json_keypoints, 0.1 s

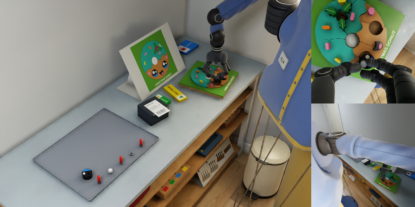R 130 -660 77, -8 1 -100, -92 38 8, 3, tips 0 -16 160, 15 16 161, -15 3 157. Camera 851 949 1276, -18 -76 -63, -98 22 1
{"arm": {"points": [139.3, -661.6, 196.4, 140.7, -664.2, 75.9, 119.5, -655.5, 77.6], "thumb": [0.0, -16.0, 159.6], "index": [15.2, 16.0, 161.3], "middle": [-15.2, 3.1, 157.2]}}

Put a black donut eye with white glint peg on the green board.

{"arm": {"points": [138.3, -661.1, 195.8, 139.3, -663.8, 75.4, 120.8, -656.2, 76.8], "thumb": [0.0, -9.2, 155.2], "index": [15.2, 4.5, 155.1], "middle": [-15.2, 3.7, 157.3]}}
